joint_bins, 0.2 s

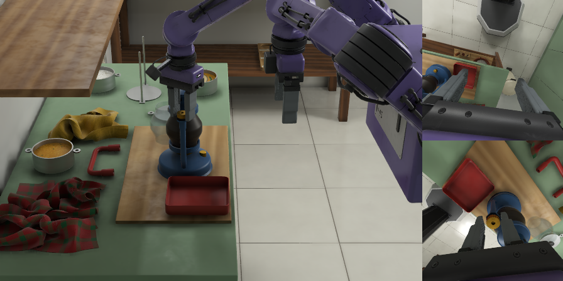R joints 144 -11 -10 91 36 -65 132, 550 -247 206, 0 0 -100, 80 -60 0, 33. L joints 135 18 78 108 102 99 -128, 343 -17 331, 0 0 -100, 0 100 0, 94. Torso joints 733. Base. Camera 569 1257 972, -5 -87 -49, -100 6 0

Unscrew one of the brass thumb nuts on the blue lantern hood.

128 128 128 128 128 128 129 12 128 128 128 128 128 128 128 255 128 128 128 128
